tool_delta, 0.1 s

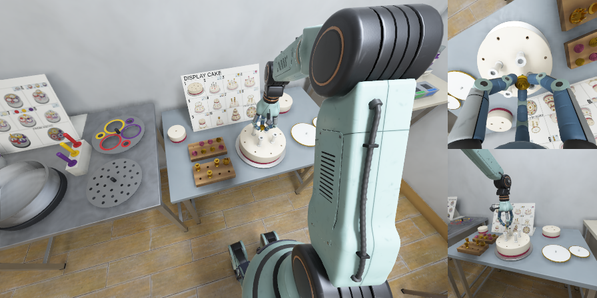R 173 560 512, -1 100 -1, -79 0 61, 20, tips 0 -18 146, 16 9 146, -15 9 147. Base. Camera 746, 0 82 57, 100 0 0

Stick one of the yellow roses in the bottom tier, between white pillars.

R457470502501499502485t500508496i491495496m510494495
